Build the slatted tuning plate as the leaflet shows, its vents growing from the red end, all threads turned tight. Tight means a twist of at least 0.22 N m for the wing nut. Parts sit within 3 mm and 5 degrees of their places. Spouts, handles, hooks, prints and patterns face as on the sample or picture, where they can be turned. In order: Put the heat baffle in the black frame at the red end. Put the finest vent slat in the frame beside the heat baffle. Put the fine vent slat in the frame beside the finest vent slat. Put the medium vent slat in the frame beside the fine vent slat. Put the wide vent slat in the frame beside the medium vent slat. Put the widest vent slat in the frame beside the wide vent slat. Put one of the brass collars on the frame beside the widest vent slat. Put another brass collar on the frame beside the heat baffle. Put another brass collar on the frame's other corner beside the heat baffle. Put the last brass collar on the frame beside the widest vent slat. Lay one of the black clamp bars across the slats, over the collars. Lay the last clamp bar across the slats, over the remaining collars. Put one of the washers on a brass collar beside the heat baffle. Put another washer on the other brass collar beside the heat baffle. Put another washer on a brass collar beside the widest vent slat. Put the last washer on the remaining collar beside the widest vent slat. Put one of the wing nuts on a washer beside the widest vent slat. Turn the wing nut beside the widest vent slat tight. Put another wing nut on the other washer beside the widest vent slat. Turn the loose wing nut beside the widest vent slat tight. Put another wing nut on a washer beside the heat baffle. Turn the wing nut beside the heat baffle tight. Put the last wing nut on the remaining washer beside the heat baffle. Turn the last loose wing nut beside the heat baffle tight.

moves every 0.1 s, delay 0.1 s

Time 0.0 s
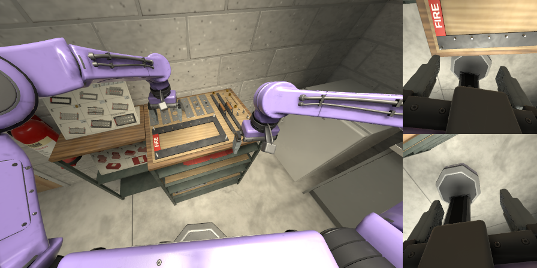C551 R540606319500600500600500508094e611537275 L461607357500600500600500508094e432523284 E496551

hold
R500504503
R499509507
R499517512
R499522516
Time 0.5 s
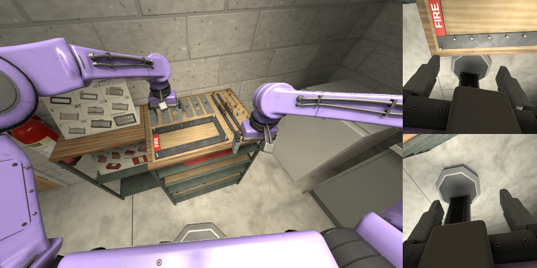C551 R540608321500600500600500508094e610537277 L461607357500600500600500508094e432523284 E496551

R499522517
R499518514
R499512509
hold
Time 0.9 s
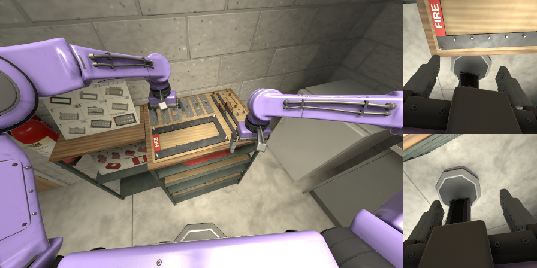C551 R540615325500600500600500508094e608538281 L461607357500600500600500508094e432523284 E496551

hold
hold
hold
hold
Re496493498
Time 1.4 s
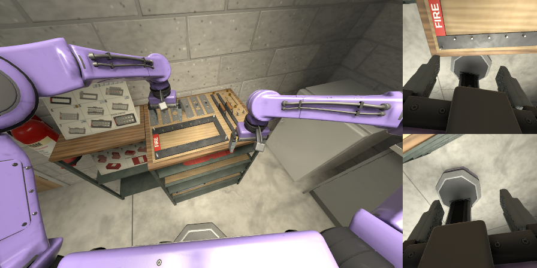C551 R539616326500600500600500508094e607538282 L461607357500600500600500508094e432523284 E496551

Re487478493
Re476464488
R499499499e468457485
Re462457483
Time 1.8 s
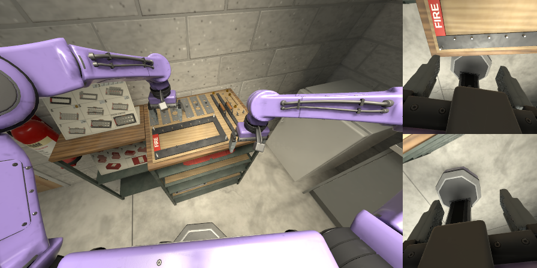C551 R539616326500600500600500508094e603532280 L461607357500600500600500508094e432523284 E496551

Re458460483
Re455464483
Re453468483
Re451473484
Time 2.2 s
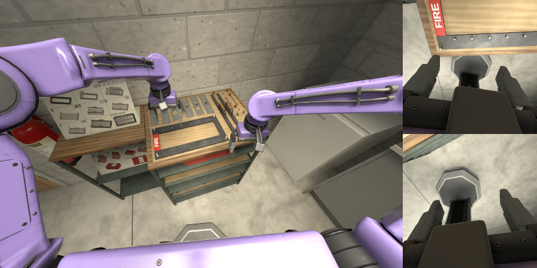C551 R539616326500600500600500508094e585515273 L461607357500600500600500508094e432523284 E496551

Re458480487
R500500500
hold
hold
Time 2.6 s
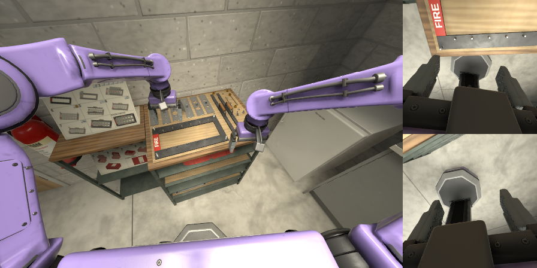C551 R539616326500600500600500508094e575510269 L462607357500600500600500508094e433523284 E496551

hold
hold
hold
B500500497
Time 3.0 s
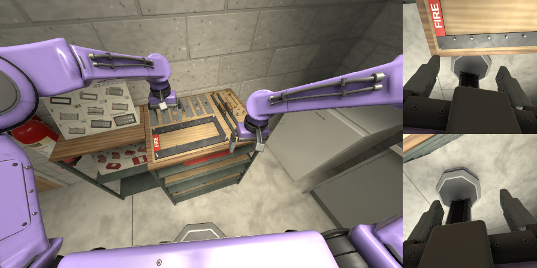C551 R539616326500600500600500508094e575510269 L461607357500600500600500508094e432523284 E496551

B500500490
B500500480
R502500500 B500500470
L502499500 B500500461
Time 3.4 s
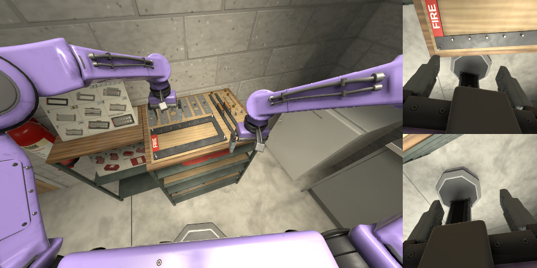C551 R539616326500600500600500508094e576510268 L462607357500600500600500508094e433523285 E496551

L502499500 B500500453
B500500446
L501500500 B500500439
L501500500 B500500432
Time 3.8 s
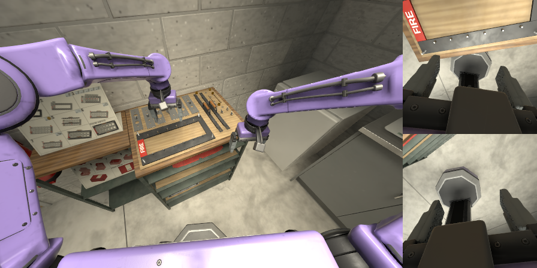C551 R540616326500600500600500508094e576510267 L462607357500600500600500508094e434523285 E496551

R501500499 B500500426
B500500421
B500500417
B500500414
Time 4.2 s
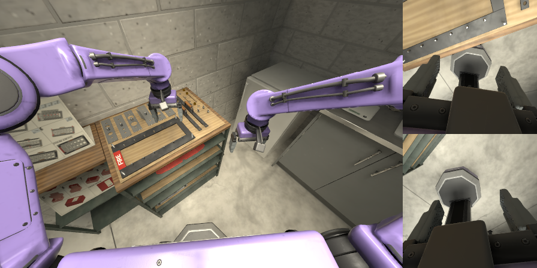C551 R540616326500600500600500508094e577510267 L462607358500600500600500508094e435523286 E496551

B500500412
L501500500 B500500411
B500500410
R501499500 B500500411
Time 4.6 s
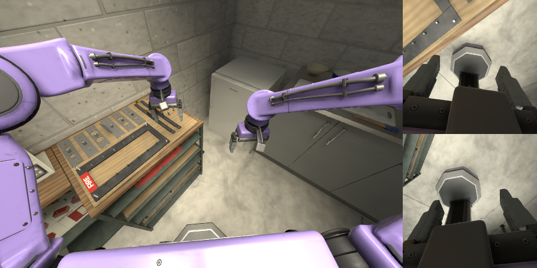C551 R540616326500600500600500508094e577510266 L462607358500600500600500508094e435523286 E496551

B500500413
B500500416
B500500419
R499500499 L499500499 B500500424
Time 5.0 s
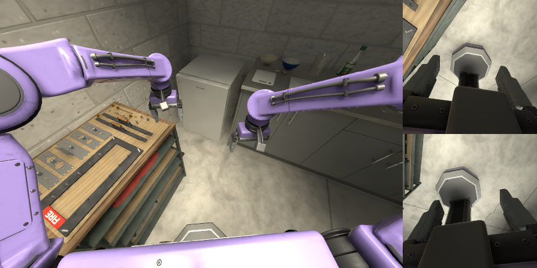C551 R540616326500600500600500508094e577510267 L462607358500600500600500508094e435524286 E496551

B500500430
B500500436
R499500500 B500500443
L499499500 B500500451
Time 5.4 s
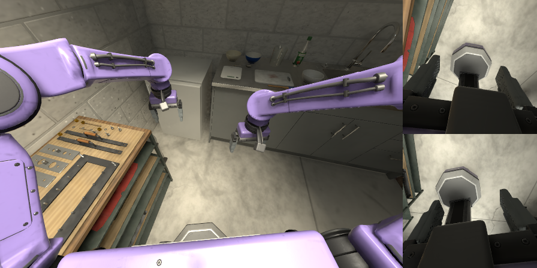C551 R540616326500600500600500508094e576510267 L462607358500600500600500508094e434523285 E496551

B500500459
L498500500 B500500468
R499500500 L498500499 B500500476
B500500486
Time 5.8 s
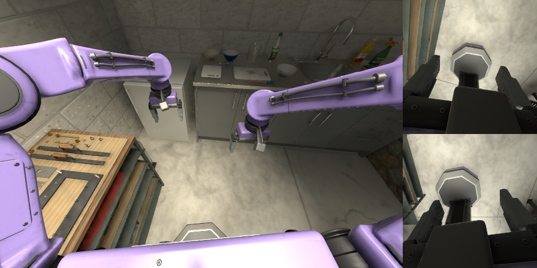C551 R540616326500600500600500508094e575510269 L462607358500600500600500508094e433523284 E496551

R498500500 L498500499 B501500495
B503500506
B507500515
R499500501 L499500501 B513500526
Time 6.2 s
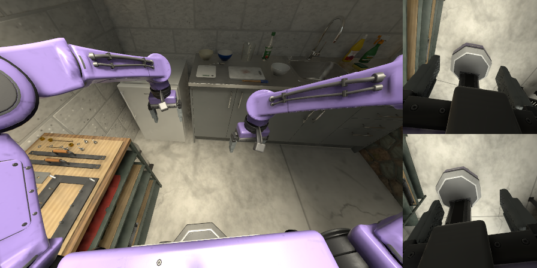C551 R539616326500600500600500508094e574510271 L461607357500600500600500508094e432523284 E496551

R499500502 B518501535
L498501502 B523501544
R498500502 B527501552
B531502559
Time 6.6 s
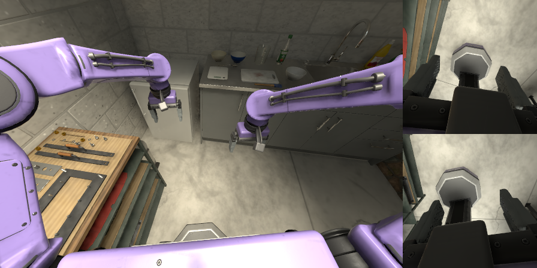C551 R539616326500600500600500508094e574510272 L461607357500600500600500508094e431523284 E496551

B535502567
L498500500 B538503573
R498500501 B541503577
B543503582
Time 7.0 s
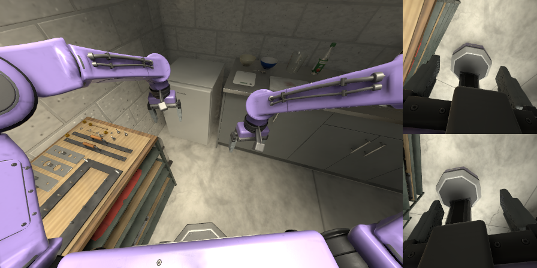C551 R539616326500600500600500508094e575510270 L461606357500600500600500508094e432523284 E496551

B545503583
R499500500 B546504587
B546504589
B546504588
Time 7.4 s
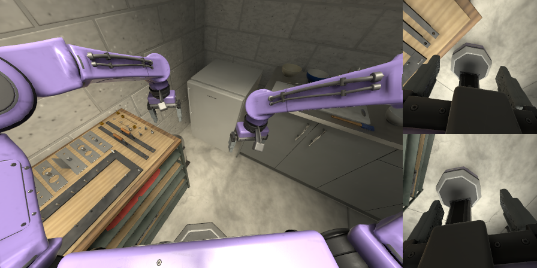C551 R539616326500600500600500508094e572510274 L461607357500600500600500508094e429523284 E496551

B545504585
B544504584
B542504580
B540503575
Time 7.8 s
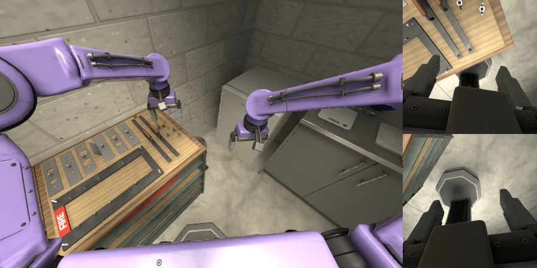C551 R539616326500600500600500508094e573510273 L461607357500600500600500508094e430523284 E496551

B537503569
B534502563
B530502556
B526502548
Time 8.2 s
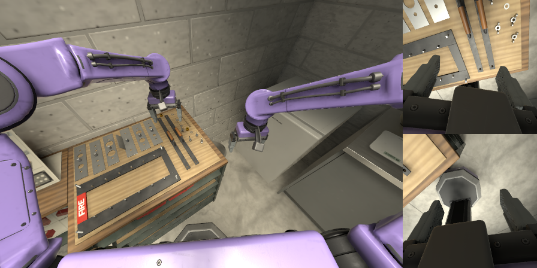C551 R539616326500600500600500508094e574510272 L461607357500600500600500508094e431523283 E496551

R501499498 L501499499 B521502540
R501499498 B516501531
B511501521
R502500498 L502499498 B506501513
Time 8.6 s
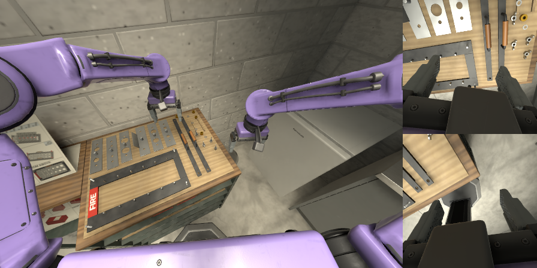C551 R539616326500600500600500508094e575510270 L461607357500600500600500508094e432523283 E496551

R502500498 L503499498
L502499499
hold
hold
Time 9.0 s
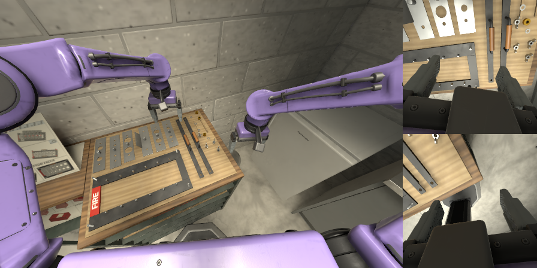C551 R539616326500600500600500508094e575510269 L461606357500600500600500508094e432523284 E496551

hold
hold
hold
hold
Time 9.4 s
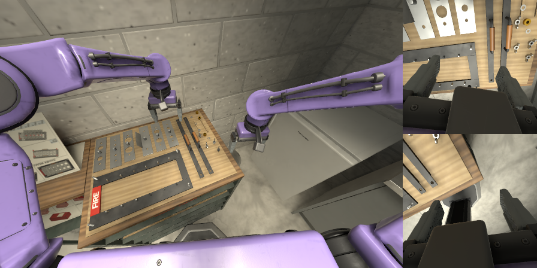C551 R539616326500600500600500508094e575510269 L461607357500600500600500508094e433523284 E496551

B500500500 E501502
E507512
E515526
E519533
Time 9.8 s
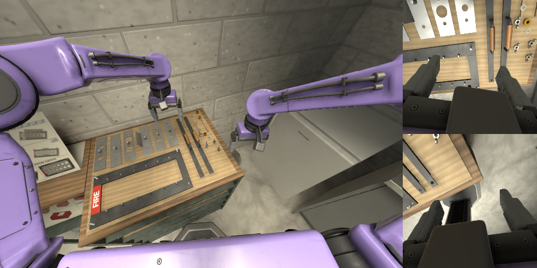C551 R540616326500600500600500507094e575510269 L462606358500600500600500507094e433523284 E496551

hold
hold
hold
hold
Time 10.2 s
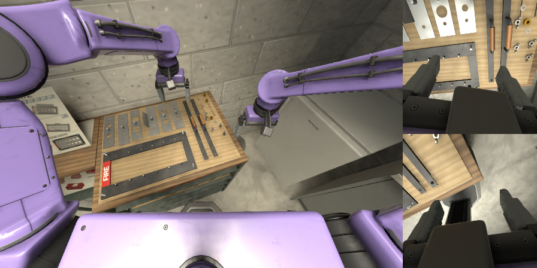C558 R546614324500600500600500501094e577508265 L470605361500600500600500501094e436521290 E500558

hold
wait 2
L498502501500497500460
L495504502500494500460
L490508503500489500460
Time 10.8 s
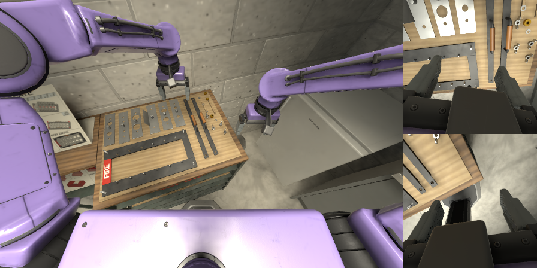C558 R546614324500600500600500501094e577508265 L470605362500600500600500504059e436521290 E500558

L487512504500485500475
L484515505500481500500
L482516506500478500500
L481517507500477500500
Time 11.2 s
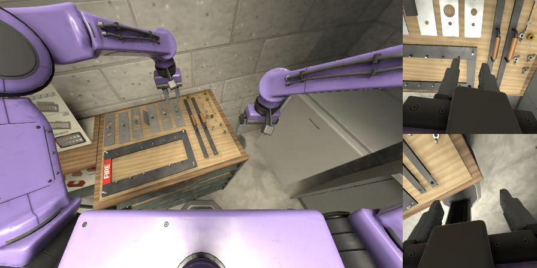C558 R546614324500600500600500501094e577508265 L465610363500600500597500525034e437522291 E500558

L480517507500476500500
L481517507500477500500
L481517507500477500500
L481517506500477500500
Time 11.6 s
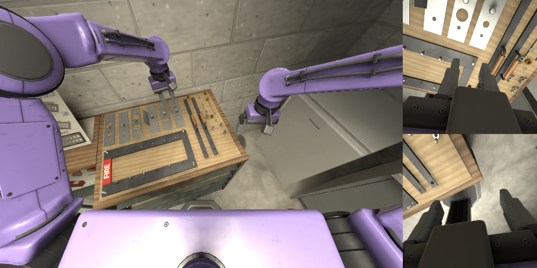C558 R546614324500600500600500501094e577508265 L458616366500600500586500551034e437525293 E500558

L481517507500477500500
L481517507500477500500
L481517507500477500500
L481517506501477500500
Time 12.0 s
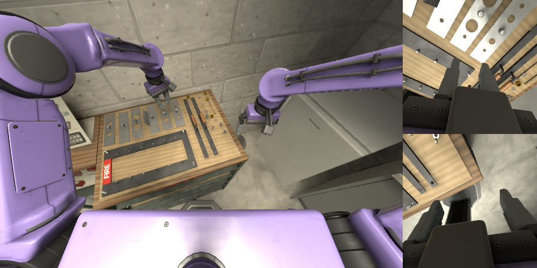C558 R546614324500600500600500501094e577508265 L451622368500600499568500574034e437528296 E500558

L480517506501477501500
L480517506500477501500
L481517507500477500500
L481517507500477500500
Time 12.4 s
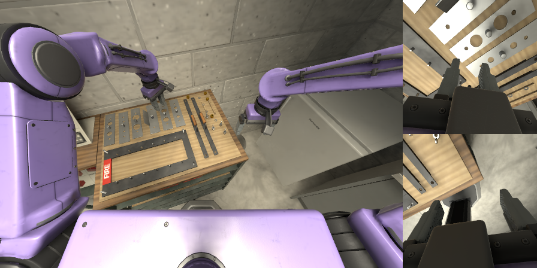C558 R546614324500600500600500501094e577508265 L444628370500600500544500590034e437531299 E500558

L481517507501477500500
L481517507500477500500
L481517507500477500500
L481517507500476500500
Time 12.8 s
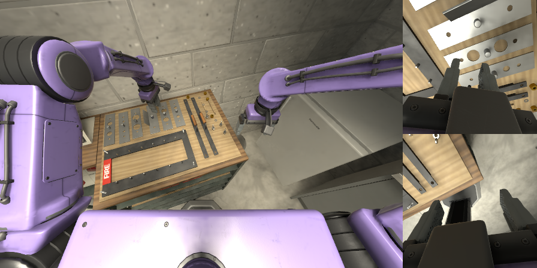C558 R546614324500600500600500501094e577508265 L437634373500600500517500599034e437536302 E500558

L481517507500477500500
L481517507501477500500
L481517506500477500500
L482516506500479500500
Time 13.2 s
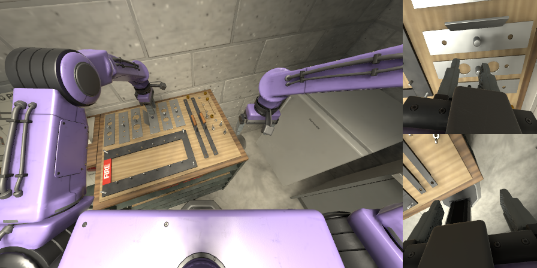C558 R546614324500600500600500501094e577508265 L431641375500600500488500599034e436541304 E500558

L485514505500482500500
L489510504501487501500
L492507502501490501500
L496503501
